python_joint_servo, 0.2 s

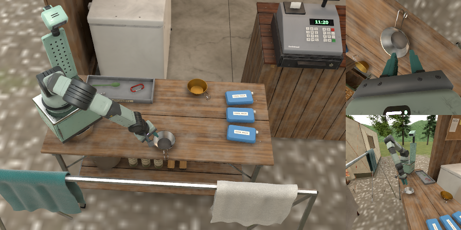R joints 6 53 37 118 -47 10 -114, 388 221 106, 3 38 -92, -7 -92 -39, 34. Camera 1182 -357 1610, -44 40 -80, 66 75 0
arm.servo_j([0.106, 0.923, 0.643, 2.055, -0.813, 0.178, -1.990])
arm.gripper.move(0.034)

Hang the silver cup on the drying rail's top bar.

arm.servo_j([0.056, 0.954, 0.587, 2.035, -0.826, 0.135, -1.968])
